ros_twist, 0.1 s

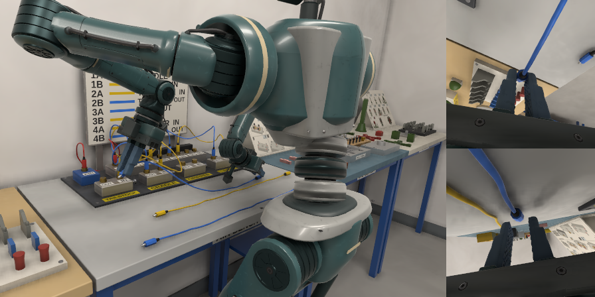R 322 -241 27, 9 -82 -57, 99 12 -1, 22. L 312 285 142, 1 45 -89, -98 -19 -11, 12. Base. Camera -397 653 408, 69 -68 -25, -69 -72 6

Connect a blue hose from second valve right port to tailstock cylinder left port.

right_twist: {linear: {x: 0.000, y: -0.001, z: -0.034}, angular: {x: 0.00, y: 0.00, z: 0.00}}
right_gripper: {position: 0.022}
left_twist: {linear: {x: 0.000, y: 0.000, z: 0.000}, angular: {x: 0.00, y: 0.00, z: 0.00}}
left_gripper: {position: 0.000}
cmd_vel: {linear: {x: 0.000, y: 0.000}, angular: {z: 0.00}}
